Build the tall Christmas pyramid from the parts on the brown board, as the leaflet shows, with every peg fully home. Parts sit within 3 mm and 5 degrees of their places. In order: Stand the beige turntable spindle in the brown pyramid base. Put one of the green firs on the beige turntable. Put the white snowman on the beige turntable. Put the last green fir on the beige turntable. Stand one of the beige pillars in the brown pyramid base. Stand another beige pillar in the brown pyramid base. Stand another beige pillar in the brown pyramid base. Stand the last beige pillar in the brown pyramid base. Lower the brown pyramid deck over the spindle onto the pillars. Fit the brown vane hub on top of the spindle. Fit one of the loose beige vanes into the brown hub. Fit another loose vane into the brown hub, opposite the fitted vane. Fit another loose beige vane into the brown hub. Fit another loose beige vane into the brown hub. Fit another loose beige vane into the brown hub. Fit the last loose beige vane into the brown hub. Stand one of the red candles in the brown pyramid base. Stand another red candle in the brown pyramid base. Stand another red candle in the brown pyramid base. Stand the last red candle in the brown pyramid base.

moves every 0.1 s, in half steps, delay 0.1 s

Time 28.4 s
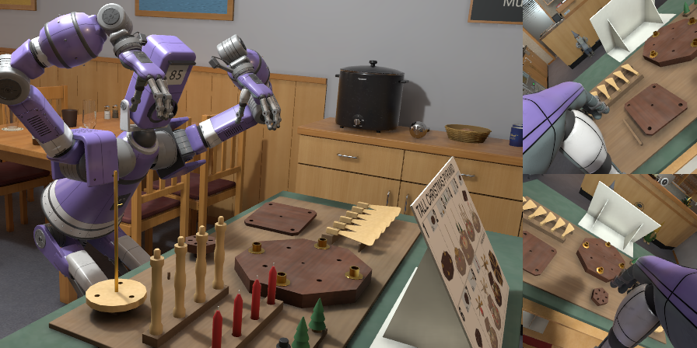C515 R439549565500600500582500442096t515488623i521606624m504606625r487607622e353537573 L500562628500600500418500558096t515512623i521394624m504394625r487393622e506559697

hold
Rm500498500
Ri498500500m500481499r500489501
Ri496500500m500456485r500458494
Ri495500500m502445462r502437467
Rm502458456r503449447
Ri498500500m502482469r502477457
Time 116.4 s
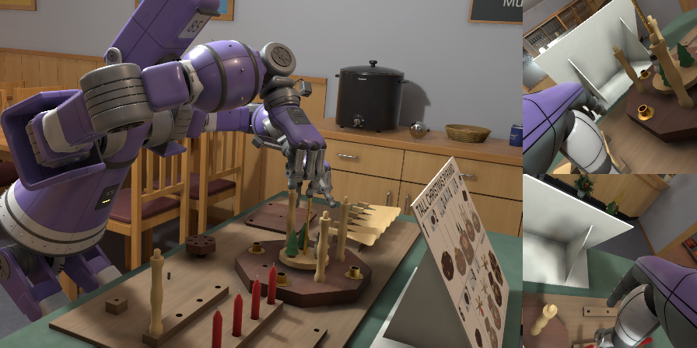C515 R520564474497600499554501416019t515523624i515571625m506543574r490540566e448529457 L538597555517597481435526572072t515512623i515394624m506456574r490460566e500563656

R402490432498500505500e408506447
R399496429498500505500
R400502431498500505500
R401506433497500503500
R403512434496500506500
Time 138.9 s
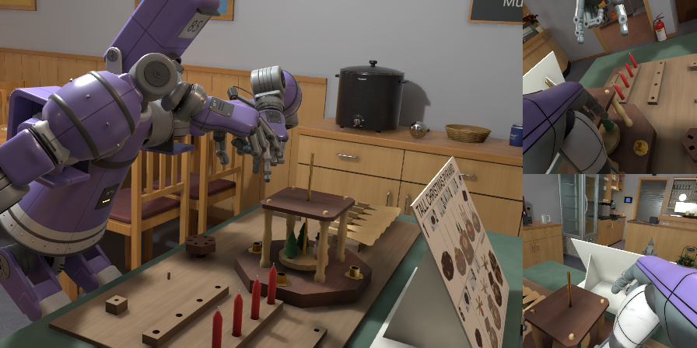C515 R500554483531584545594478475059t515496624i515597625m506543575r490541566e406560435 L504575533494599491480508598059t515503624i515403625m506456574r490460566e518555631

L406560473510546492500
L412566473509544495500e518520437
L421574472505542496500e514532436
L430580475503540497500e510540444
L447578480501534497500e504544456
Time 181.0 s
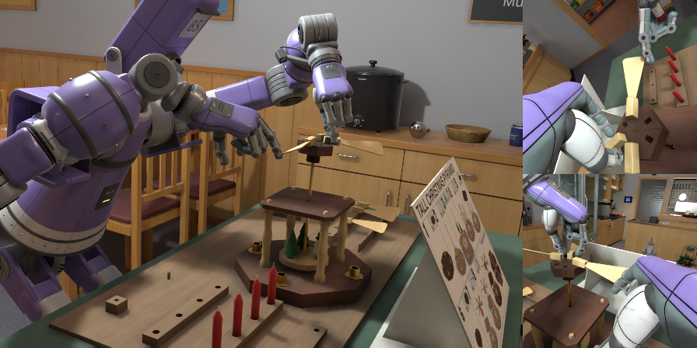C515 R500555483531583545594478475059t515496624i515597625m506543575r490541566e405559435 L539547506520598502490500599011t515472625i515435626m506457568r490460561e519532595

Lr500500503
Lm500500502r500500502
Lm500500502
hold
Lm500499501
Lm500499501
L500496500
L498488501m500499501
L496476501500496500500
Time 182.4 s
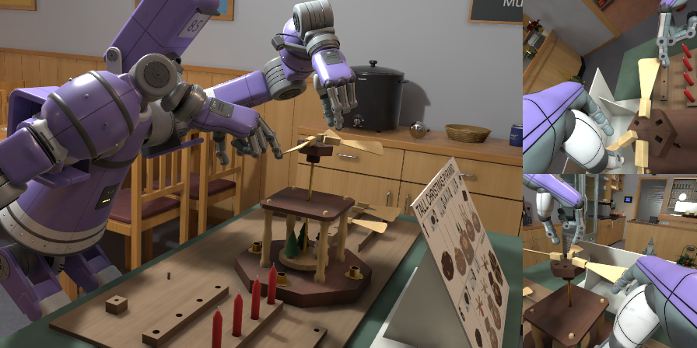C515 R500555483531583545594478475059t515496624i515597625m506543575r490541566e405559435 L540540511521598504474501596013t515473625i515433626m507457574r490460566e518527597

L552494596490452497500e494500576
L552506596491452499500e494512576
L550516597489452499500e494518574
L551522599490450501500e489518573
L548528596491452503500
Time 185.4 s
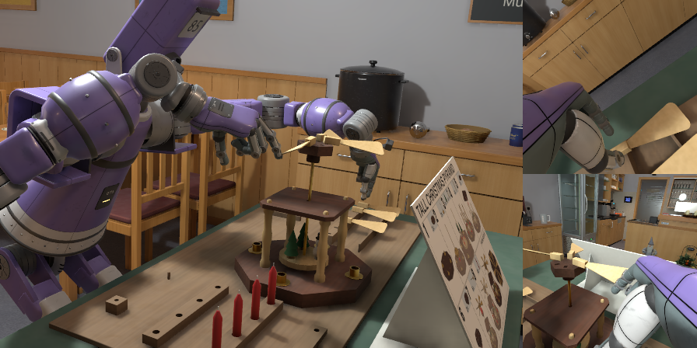C515 R500555483531583545594478475059t515496624i515597625m506543575r490541566e405559435 L581606613496600495455493411013t515473625i515433626m507457574r490460566e513555641

L500526500497502503500
L498530501
L497526499498500501500
L497516499
hold
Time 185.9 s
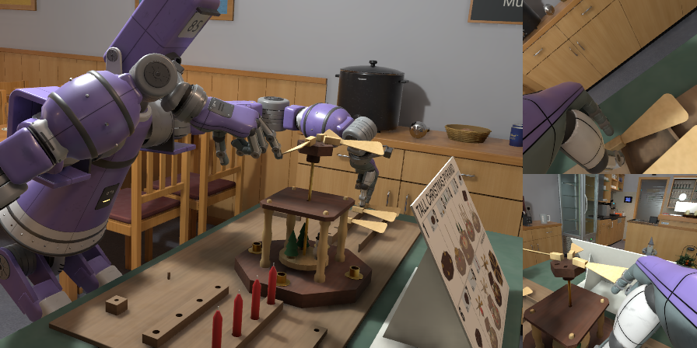C515 R500555483531583545594478475059t515496624i515597625m506543575r490541566e405559435 L581612613494600493455491411013t515473625i515433626m507457574r490460566e513557641

L500500500
hold
Lt500495500i500505500
Lt500493500i501507500
Lt500493499i501507499
Lt500494499i501507499
Lt500494500i500506500
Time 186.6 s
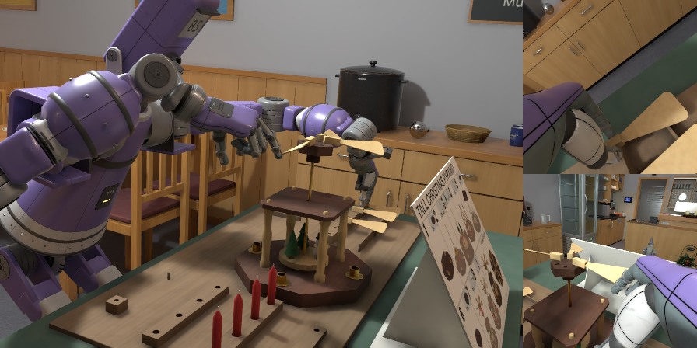C515 R500555483531583545594478475059t515496624i515597625m506543575r490541566e405559435 L581612613494600493455491411003t515466625i516440625m507457574r490460566e513557641

Lt500500499i500501500
Lt501496498i501504498m500500499r500500499
Lt501495498i501505498m500500497r500500497
L500498500t501493498i501506498
L501484502m500500497r500500497
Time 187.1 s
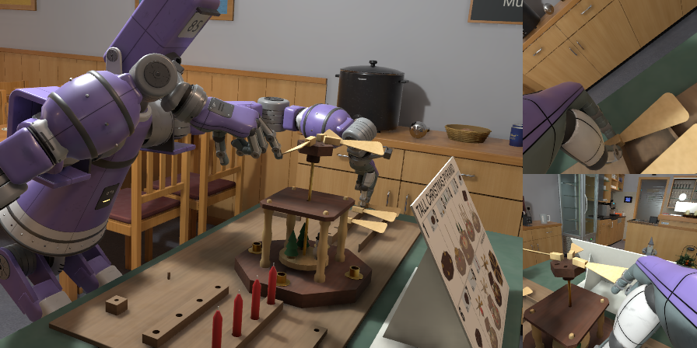C515 R500555483531583545594478475059t515496624i515597625m506543575r490541566e405559435 L581612613494600493455491411001t515465624i516442625m507456572r490460564e513557641

L503470501500502500500t500494499m500500497r500500497
L503456501500506500500m500500497
L501448497500514500500m500500497r500499498e493478509
L500432487499526498500e493470511
L497418473499538496500
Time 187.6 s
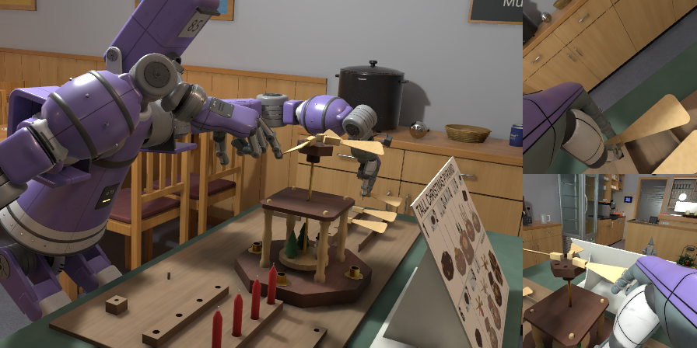C515 R500554483531583545594478475059t515496624i515597625m506543575r490541566e405559435 L581602613494600493449491415001t515465624i516442625m507456568r490459560e512555642

L492410458497546492500
L489408449495546493500t501494498m500500499r500499499
L487410443495544493500
L483412438495544491500
L479414433495544491500
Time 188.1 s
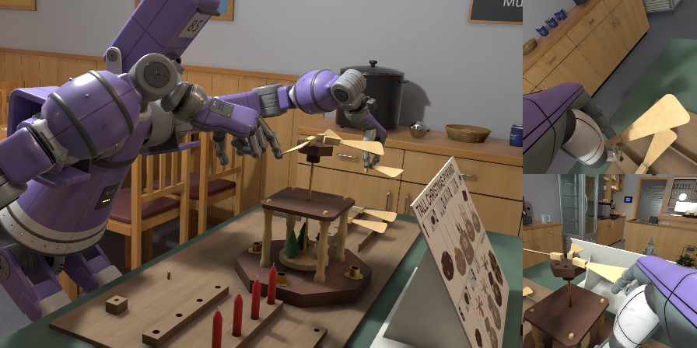C515 R500555483531583545594478475059t515496624i515597625m506543575r490541566e405559435 L579578601497600492419493441001t515465624i516442625m507456567r490458559e510548644

L476418430497544491500e499470492
L475418426497544491500
L472422425497544491500
L471424423497544491500
L469430424497544491500
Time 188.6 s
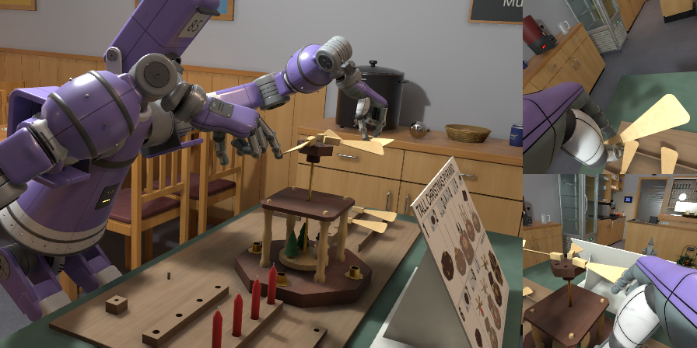C515 R500555483531583545594478475059t515496624i515597625m506543575r490541566e405559435 L572557582502599490403500478001t515465624i516442625m507456567r490458559e510541641

L466432421499544490500
L462434420499544490500e507470470
L459440417499544492500e506468468
L456442416501546491500e507468464
L457448418502546493500
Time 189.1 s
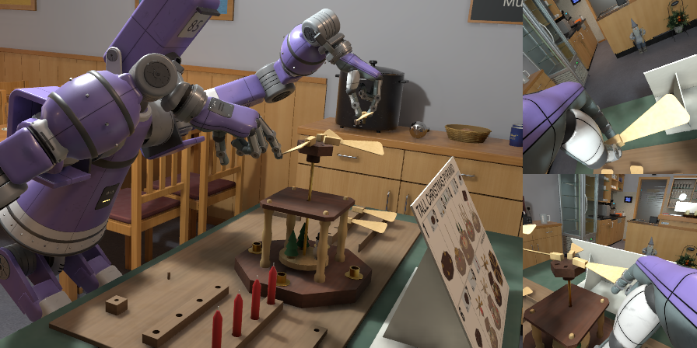C515 R500554483531583545594478475059t515496624i515597625m506543575r490541566e405559435 L563540561506599487402508518001t515465624i516442625m507456567r490458559e512534633

L454452416502546495500
L452458415502548495500
L450464416504548494500
L448470416505548496500e504476446
L445476415506548498500e503476442
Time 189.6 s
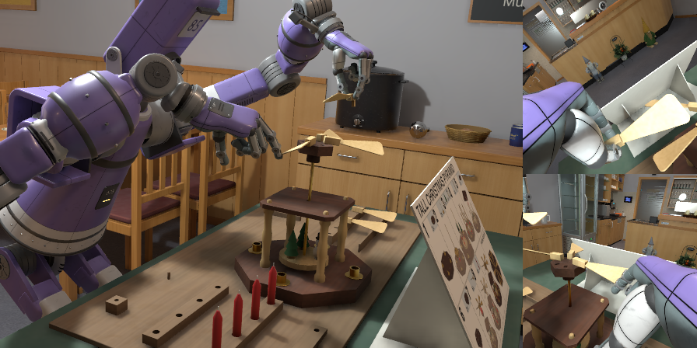C515 R500555483531584545594478475059t515496624i515597625m506543575r490541566e405559435 L550529539506599488419512557001t515465624i516442625m507456567r490458559e515528621

L442484418506550500500e504482439
L440492419507550502500e505488435
L441502421508550504500e503494435
L440512423508552504500
L442524429506552504500
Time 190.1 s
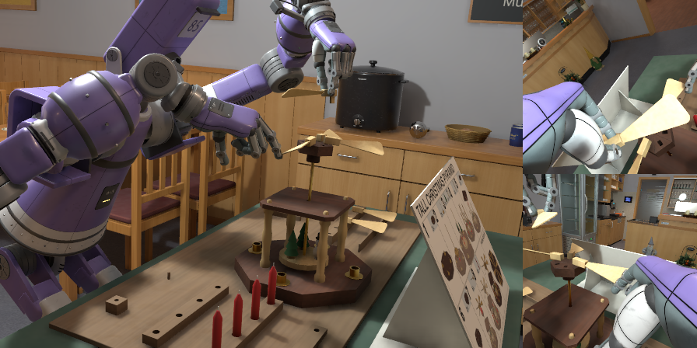C515 R500555483531584545594478475059t515496624i515597625m506543575r490541566e405559435 L535526518501600494452506587001t515465624i516442625m507456567r490458559e516523604

L444538437506550506500
L456548454504544505500
L470552468503536503500
L484546484501522502500
L494536494501512502500
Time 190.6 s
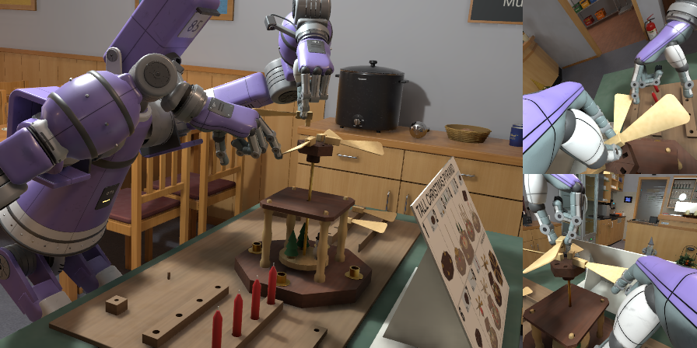C515 R500555483531584545594478475059t515496624i515597625m506543575r490541566e405559435 L523537505496600499489501599001t515465624i516442625m507456567r490458559e518529592

L500522500
hold
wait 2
L500502500
L501506502499498503500
L501508502498496505500
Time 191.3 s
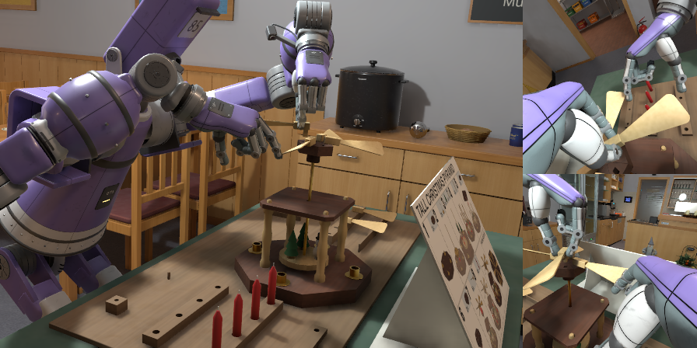C515 R500555483531583545594478475059t515496624i515597625m506543575r490541566e405559435 L523541505496600499492501600001t515465624i516442625m507456567r490458559e519533592

L503508501498494505500
L503510501499494504500
L500512500
L500512500e501502508
L500510500
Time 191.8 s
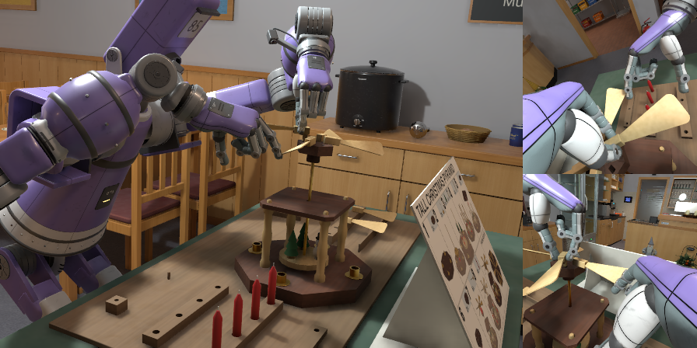C515 R500555483531583545594478475059t515496624i515597625m506543575r490541566e405559435 L523543505492600498488501599001t515465624i516442625m507456567r490458559e520535593

L500508500
L500510500
L500512500
L500510500
L500508500
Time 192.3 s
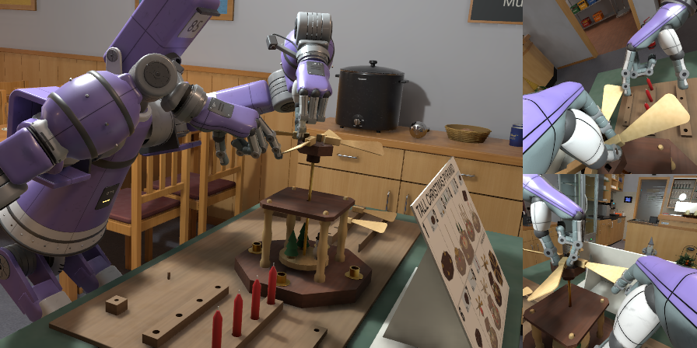C515 R500555483531583545594478475059t515496624i515597625m506543575r490541566e405559435 L523546505492600498488501599001t515465624i516442625m507456567r490458559e520535595

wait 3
Lt501497499i500503499
Lt499500500i500501500
Lt500501500i500499500
Lt500502500i500498500
Lt500502500i500497500
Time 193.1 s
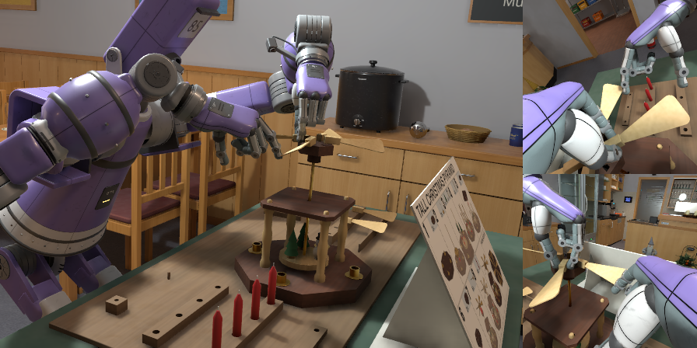C515 R500555483531583545594478475059t515496624i515597625m506543575r490541566e405559435 L523547505492600498488501599002t515466624i516441626m507456567r490458559e521536595

Lt500503500
Lt500505500i499494500m500500502r500501503
Lm500499504r500501505
Lt500503500r500501505
Lm499499503r500501504
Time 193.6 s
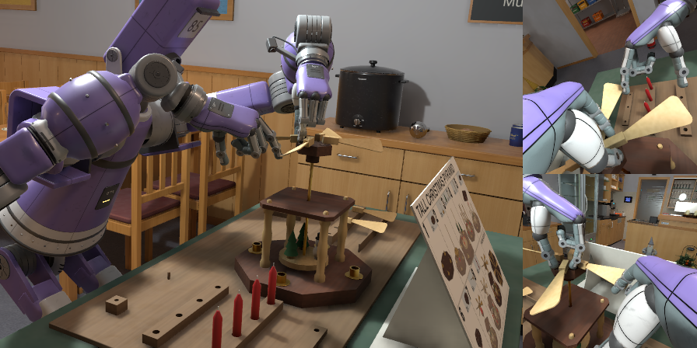C515 R500555483531583545594478475059t515496624i515597625m506543575r490541566e405559435 L523547505492600498488501599010t515471624i515435625m507456568r490459562e521536595

Lm499500502
Lm499500502
L500490500m500500502r500500501
L503476501500498500500
L509458507499490498500
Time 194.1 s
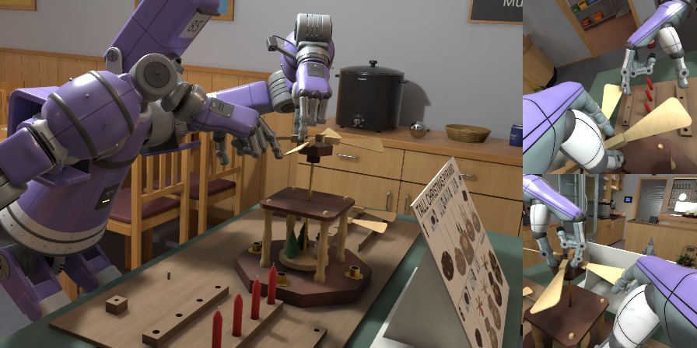C515 R500555483531583545594478475059t515496624i515597625m506543575r490541566e405559435 L523546505492600498488501599013t515472624i515433626m506456572r490460566e521536595

L522442520501476496500m500501501
L538444538500464494500
L555462555500454494500m500501501e490468544
L570484569502448495500e492480556
L572504574503446497500e494492557
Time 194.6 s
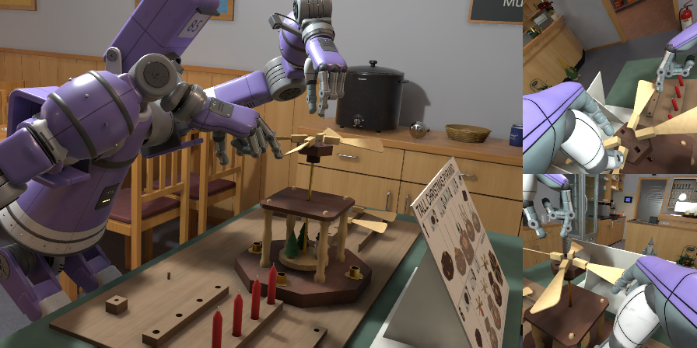C515 R500555483531583545594478475059t515496624i515597625m506543575r490541566e405559435 L533534514497600496460502592012t515472624i515433626m506457574r490460566e518528599

L568522576506446498500
L566532575508446499500
L561540572512448498500
L557548567515448499500
L554556564515448499500
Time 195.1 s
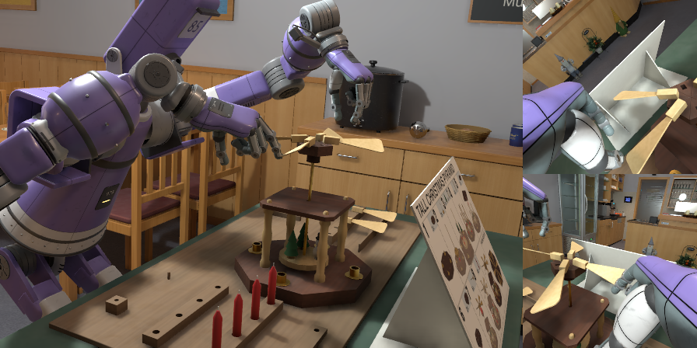C515 R500555483531583545594478475059t515496624i515597625m506543575r490541566e405559435 L550542534499600502422498563012t515472624i515433626m506457574r490460566e517529612

L550562565517448500500e501510516
L545566563520448502500e501504508
L541568558522448501500
L538570555523448500500
L535574553523446500500
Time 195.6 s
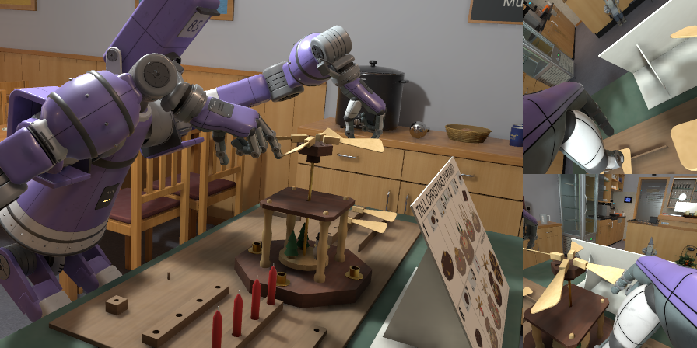C515 R500555483531583545594478475059t515496624i515597625m506543575r490541566e405559435 L562558551493598517402490519012t515472624i515433626m506457574r490460566e518531615

L530576551524446502500
L527578548524446502500e511520471
L524578545524446502500e507508466
L519580544523446505500e503496461
L514578542521446505500e503496453
